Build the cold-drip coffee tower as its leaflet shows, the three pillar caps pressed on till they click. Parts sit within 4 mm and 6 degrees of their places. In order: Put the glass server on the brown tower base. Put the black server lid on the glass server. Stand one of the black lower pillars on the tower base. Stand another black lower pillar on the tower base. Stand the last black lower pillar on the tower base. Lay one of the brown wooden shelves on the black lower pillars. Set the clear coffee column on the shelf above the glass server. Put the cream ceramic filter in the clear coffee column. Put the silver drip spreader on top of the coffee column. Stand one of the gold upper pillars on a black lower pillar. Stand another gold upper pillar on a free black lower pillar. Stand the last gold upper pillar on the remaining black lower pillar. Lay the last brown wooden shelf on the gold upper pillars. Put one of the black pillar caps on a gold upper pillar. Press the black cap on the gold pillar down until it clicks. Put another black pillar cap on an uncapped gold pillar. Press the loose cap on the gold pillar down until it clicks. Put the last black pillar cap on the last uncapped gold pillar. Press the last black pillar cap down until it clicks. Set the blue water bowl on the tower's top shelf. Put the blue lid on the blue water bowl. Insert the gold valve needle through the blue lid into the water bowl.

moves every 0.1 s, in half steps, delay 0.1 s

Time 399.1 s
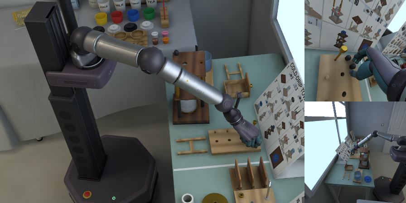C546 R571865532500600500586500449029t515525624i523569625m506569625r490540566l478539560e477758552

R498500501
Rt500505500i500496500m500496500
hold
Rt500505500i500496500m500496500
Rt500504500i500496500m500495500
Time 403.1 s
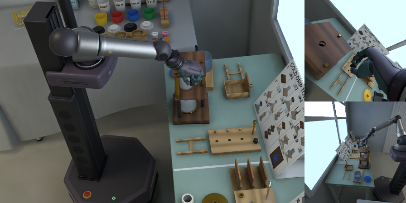C546 R511795565500600499595500531012t515534624i524561625m507561625r490543556l478541551e405713531

R432444577500468500500e446510496
R442458565501474502500
R457478547501480502500
R475502530503488501500
R486514515
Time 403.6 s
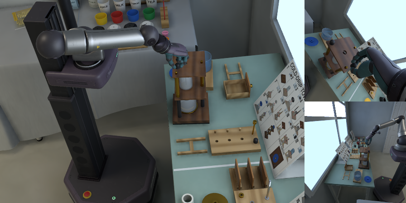C546 R500788578500600499588500548012t515534624i524561625m507561625r490543556l478541551e397714531

hold
hold
R499500503
hold
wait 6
R497510499
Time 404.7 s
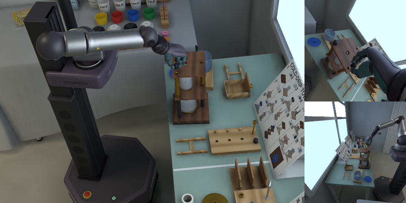C546 R499789579500600500587500548012t515534624i524561625m507561625r490543556l478541551e397715530

R497520497
R497526497t501507498m499495498
R497524499
R498520501
R499518503
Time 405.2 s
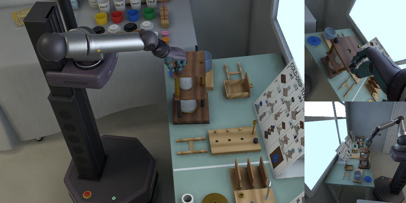C546 R499794578500600500588500548012t516534624i524561625m506560625r490543556l478541551e398716530

hold
hold
R498500501
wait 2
R496504501499500498500
R496506501t500505499m500496499
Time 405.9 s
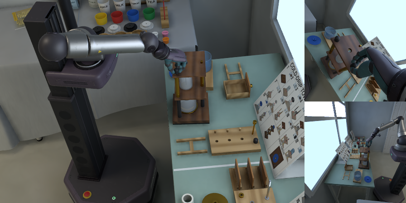C546 R499796578500600500587500548012t516534624i524561625m506560625r490543556l478541551e399716530

R496506501499500498500t500502500i500499500m500499500
Rt500499500i500501500m500501500
Rt500497500i500504500m500503500
Rt500496500i500505500m500505500
Rm500504500
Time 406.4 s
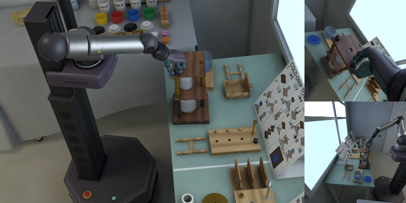C546 R498796578501600500587499548018t516531624i524564625m506563625r490543556l478541551e399716530

Rt500497500m500503500r500499502l500499502
Rr500498506l501498505
Rt499498500r500498504l500499504
Rm501501500r500497504
Ri499501500r500498504l500500502
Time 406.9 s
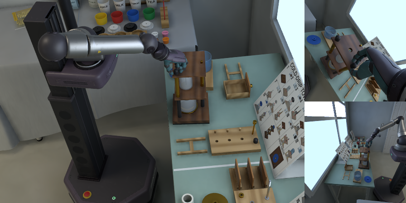C546 R498796578501600500587499548024t515527624i524566625m506566625r490541561l478540555e399716530

hold
hold
R498486501r500500502l500500502
R498472501
R498464501501500502500r500501501
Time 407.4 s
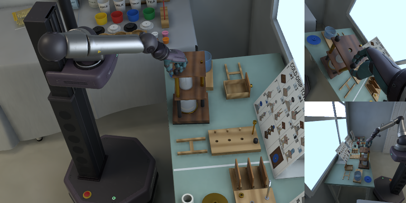C546 R499795578501600500587499548025t515527624i523567625m507567625r490539565l478540558e398715530

R499468503r500501501l501500501
R499478503
hold
Rl500499501
Rt500505500i500496500m500495500
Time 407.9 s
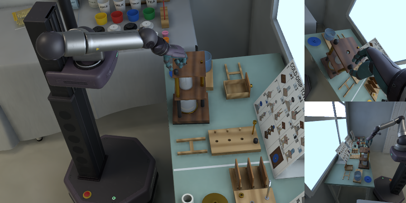C546 R498790578500600500587500549025t515527624i523567625m507567625r490540566l479540559e397715530

hold
Rt500505500i500495500m500495500
Rt500504500i500495500m500495500
Rt500504500i500495500m500495500
Rt500504500i500495500m500495500
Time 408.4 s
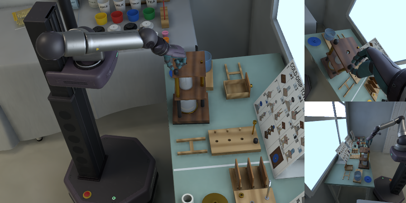C546 R498790578500600500587500548011t515534624i523560625m507559625r490540566l478539560e397715530

Rt500505500i500495500m500494500
Rt500505500i500495500m500495500
Rt500505500i500495500m500495500
Rt500505500i500495500
Rt500503499i500498499m500498499
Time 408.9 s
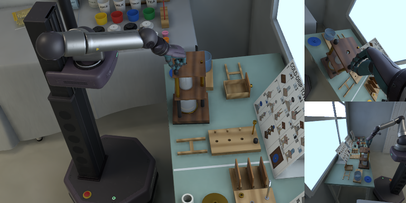C546 R498790578500600500587500548000t515541625i524553626m507552626r490540566l478539560e397715530

R498506501t501510496i499495498m499494497r500500498l501501498
R498512501t501517493i498492496m499491495r500500497l501500497
R499518503t500509497i499495499m499495498r500500497l501501497
R499518503t500503500i500498500m500498500r500500497l501500497
R499522503r500500497e509508495
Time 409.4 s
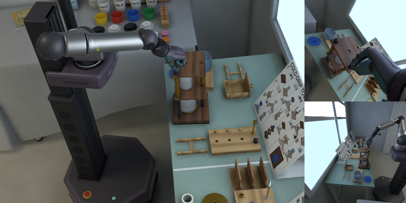C546 R499792579501600500588499548000t515542624i524551625m506548623r490540563l479540557e398715530

R498524501t501511496i499495498m500497499l500500498
R498522501t501518492i497492496m499494497r500501498
R496522501t501512495i498495498m500497499r500501498l500501498
Rt500507498i499497499m500499501l500501499
Rr500501500
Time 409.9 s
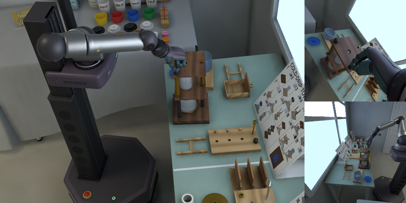C546 R499793579501600501588499548000t516541624i524551625m506546623r490541559l479540554e398716530

Rr499500501l500500501
hold
R497510499
R501490497
R514470491499504503500t500506498i499498499m500502501r500500501l501500501
R536452483500508500500t499496499i500506500m500510501r500500502l500500502
R560452470500514500500t499486500i501515501m501517500r500500505l500500503
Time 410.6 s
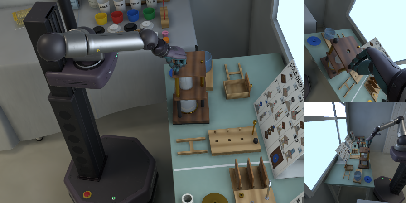C546 R500790577500600500588500547000t516542624i524551625m506549625r490541561l479540555e399715530

R580472461500520500500t499483500i502518501m500519501l500500502
R591502453500526500500i500512500r500499503l500500502e573486508
R597532451500528500500i499505499e585494506
R595556451499530498500r500500501e589500507
R591572453499530498500l501499501
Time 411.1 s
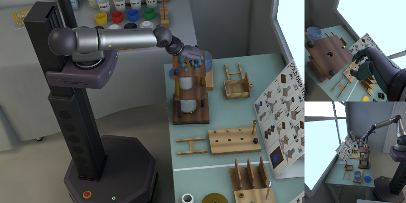C546 R518789568499600501595500532028t515526624i524568625m506569626r490540566l478540558e414713532

R588582456497528499500
R585588457497528499500
R583590458497528499500
R580590457499528498500e598530518
R580590457499528498500e596538519
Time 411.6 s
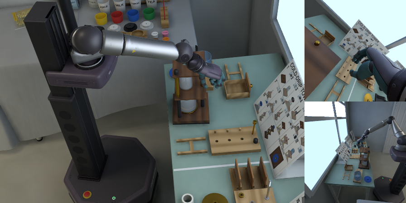C546 R537807559499600500599501512029t515525624i524569625m506569626r490540566l479539559e435717535

R582590456499528498500e597546523
R583590458497528499500e599550529
R583592458497528499500e597558529
R581592459497528499500e594568531
R581592459499528498500
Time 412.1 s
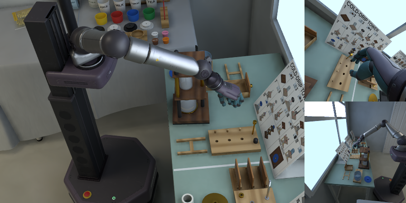C546 R555826549499600501600501491029t515525624i524569625m506569626r490540566l479539559e455729540

R583590458499528498500
R583590458499528498500
R577590460497528499500
R570586463497524499500
R554578472497520499500
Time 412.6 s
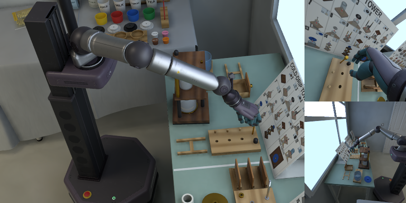C546 R573845540499600501596501471029t515525624i524569625m506569626r490540566l479539559e472749547

R532566482
R514546491499506498500
R505526496
hold
hold
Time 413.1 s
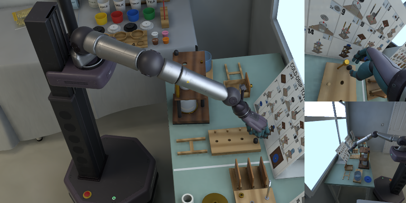C546 R579856537500600500594500465029t515525624i524569625m506569626r490540566l479539559e476759550

hold
hold
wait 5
R497518497
R496538495e504540501
R497550497e506550504
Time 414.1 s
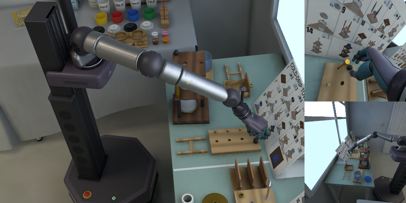C546 R579858537500600500594500465029t515525624i524569625m506569626r490540566l479539559e476760550

R499544498e504548505
R498528501
hold
hold
Rt500504500i500496500m500494499
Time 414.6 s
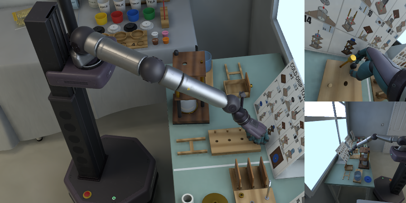C546 R579866536500600500594500465029t515525624i524569625m506569626r490540566l479539559e477768551

hold
Rt500504500i500495500m500494499
Rt500503500i500495500m500495500
Rt500503500i500495500
Rt500503500i500495500m500496500
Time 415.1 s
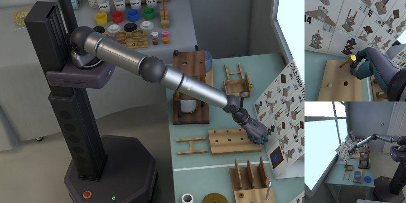C546 R579866536500600500594500465017t515530624i524562625m506561625r490540566l479539559e477768551

Rt500504500i500495500m500495500
Rt499500500i500499500m500499500
Rt500505499i499498499m500499499r500500499
Rt501509497i499497498m500498498r500500497l500500497
Rm500497498l501500497
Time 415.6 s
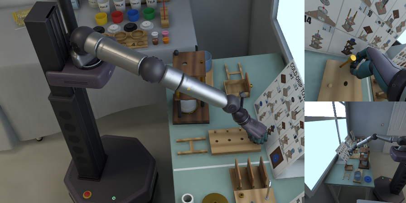C546 R579866536500600500594500465014t515531624i524560625m506559625r490540565l479539559e477768551

Rt501509498i499495499m500496499r500500497
Rm500495499r500500497l501501498
Rl500500498
Rr500500497l500500498
Rr500500497l500500498
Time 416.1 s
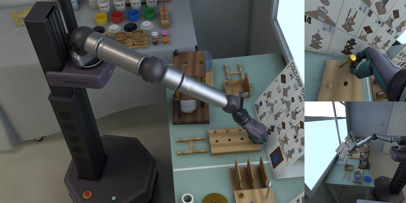C546 R579866536500600500594500465012t515532624i524559626m506559626r490540561l479540555e477768551

hold
R498490501r500501497l500501498
R498474501
R496452501
R492430507r500501499l500501499
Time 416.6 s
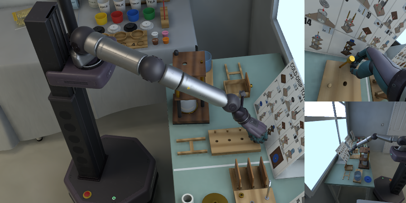C546 R579863536500600500594500465013t515532624i524559626m506559626r490541558l478541552e477767551

R484408514
R476392523e478396493
R469382532r500501499e473388495
R464378536e465388497
R461378539e463390504
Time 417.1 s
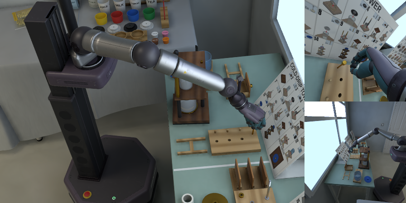C546 R575840541501600500594499465012t515532624i524559626m506559626r490542556l478542551e472742549

R457382545e460392512
R451390553e455396518
R443396561e453398523
R437406567e451402530
R431414573e449404537
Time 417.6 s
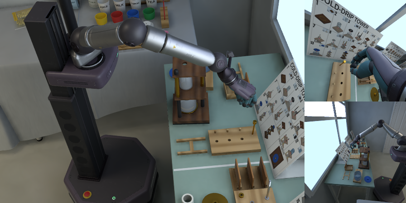C546 R564817552501600500593499465012t515532624i524559626m506559626r490542556l478542551e462719553

R426422579e447410542
R423430582e445416547
R422434585e443422550
R421438588e442426552
R421438588e438430554
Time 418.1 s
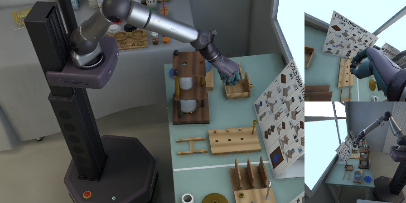C546 R548801570501600500593499464012t515532624i524559626m506559626r490542556l478542551e449700564

R419438588e435436555
R422440585e432444554
R425442582e433450551
R432452571e440460547
R444464558e452470538
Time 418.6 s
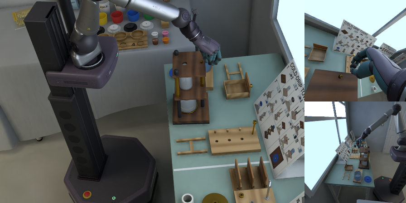C546 R534790586501600500593499464012t515532624i524559626m506559626r490542556l478542551e437689574

R460484542e471482527
R475506526e492494513
R486516514
hold
hold
